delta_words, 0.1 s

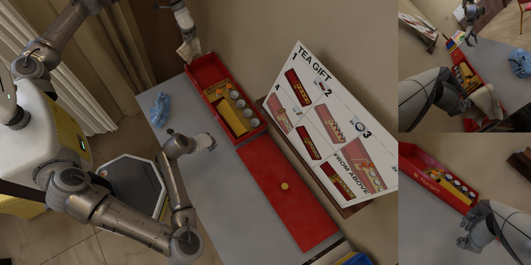R -46 1056 382, 0 100 0, 87 0 49, 24, tips 15 31 134, 25 71 135, 6 71 135, -12 71 132. L -109 923 881, 9 99 5, -48 0 88, 0, tips 17 -43 133, 18 -59 134, 7 -49 68, -11 -47 60. Base. Camera 1169, -6 92 39, 100 6 0

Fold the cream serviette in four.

R right 0 open 1t500500500i500500500m500500500 L right 6 down 1 away 32 tipright 1t501487495i502512495m500500500r500500500 B500500500
